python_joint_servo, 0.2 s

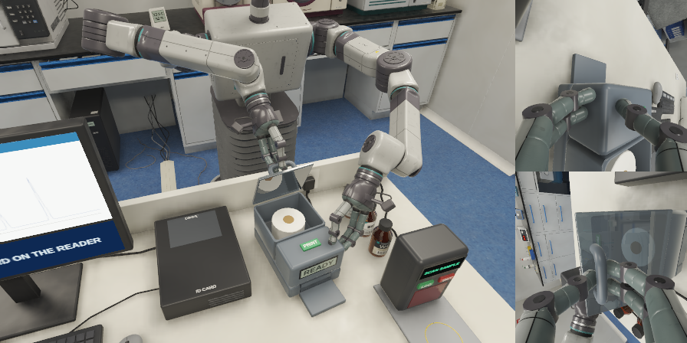R joints 143 43 -117 110 -114 55 71, 689 -125 235, 77 10 -63, -62 -8 -78, 4, tips 0 -11 144, 12 10 146, -12 10 146. L joints 105 17 -104 51 -53 33 -58, 847 -35 109, 46 -61 -65, 9 -70 71, 26, tips 0 25 145, 12 -14 146, -12 -22 146. Torso joints 131. Camera 1272 -347 716, -75 21 -63, 29 96 -2
right.servo_j([2.497, 0.742, -2.035, 1.918, -1.988, 0.967, 1.245])
right.gripper.move(0.004)
right.move_thumb(0.000, -0.011, 0.144)
right.move_index(0.012, 0.010, 0.146)
right.move_middle(-0.012, 0.010, 0.146)
left.servo_j([1.835, 0.302, -1.822, 0.888, -0.931, 0.582, -1.018])
left.gripper.move(0.026)
left.move_thumb(0.000, 0.025, 0.145)
left.move_index(0.012, -0.014, 0.146)
left.move_middle(-0.012, -0.022, 0.146)
torso.move(0.131)

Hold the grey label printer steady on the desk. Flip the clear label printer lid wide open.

right.servo_j([2.514, 0.799, -2.035, 2.089, -2.201, 1.010, 1.436])
right.gripper.move(0.000)
right.move_thumb(0.000, 0.000, 0.140)
right.move_index(0.012, 0.001, 0.143)
right.move_middle(-0.012, 0.002, 0.142)
left.servo_j([1.832, 0.299, -1.822, 0.885, -0.930, 0.582, -1.019])
left.gripper.move(0.011)
left.move_thumb(0.000, 0.020, 0.144)
left.move_index(0.012, -0.010, 0.145)
left.move_middle(-0.012, -0.020, 0.145)
